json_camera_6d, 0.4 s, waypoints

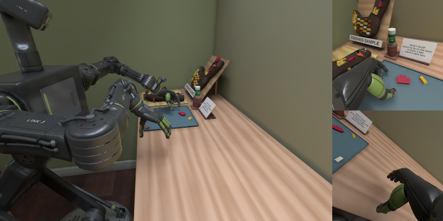R -47 94 708, 3 91 41, 100 -6 5, 88, tips 15 -5 124, 21 98 125, 4 98 126, -12 99 122, -28 99 105. L 58 -23 1071, 44 90 5, -62 34 -71, 36, tips 15 -12 124, 15 -82 125, 6 -43 73, -9 -40 65, -21 -40 58. Base. Camera 461, -4 -91 -41
{"right": {"position": [-0.047, 0.094, 0.708], "rotation": [-0.074, -0.407, 0.911, 0.997, -0.060, 0.054], "gripper": 0.088, "thumb": [0.015, -0.005, 0.124], "index": [0.021, 0.098, 0.125], "middle": [0.004, 0.098, 0.126], "ring": [-0.012, 0.099, 0.122], "little": [-0.028, 0.099, 0.105]}, "left": {"position": [0.058, -0.023, 1.071], "rotation": [0.654, -0.278, -0.703, -0.616, 0.345, -0.709], "gripper": 0.036, "thumb": [0.015, -0.012, 0.124], "index": [0.015, -0.082, 0.125], "middle": [0.006, -0.043, 0.073], "ring": [-0.009, -0.040, 0.065], "little": [-0.021, -0.040, 0.058]}, "base": [0.000, 0.000, 0.000]}

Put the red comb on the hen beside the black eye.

{"right": {"position": [-0.047, 0.094, 0.708], "rotation": [-0.074, -0.406, 0.911, 0.997, -0.059, 0.054], "gripper": 0.088, "thumb": [0.015, -0.005, 0.124], "index": [0.021, 0.098, 0.125], "middle": [0.004, 0.099, 0.125], "ring": [-0.012, 0.099, 0.122], "little": [-0.028, 0.100, 0.105]}, "left": {"position": [0.060, -0.049, 1.059], "rotation": [0.576, 0.186, -0.796, -0.810, 0.264, -0.524], "gripper": 0.038, "thumb": [0.015, -0.010, 0.124], "index": [0.015, -0.083, 0.125], "middle": [0.006, -0.044, 0.074], "ring": [-0.010, -0.040, 0.066], "little": [-0.021, -0.039, 0.060]}, "base": [0.000, 0.000, 0.000]}
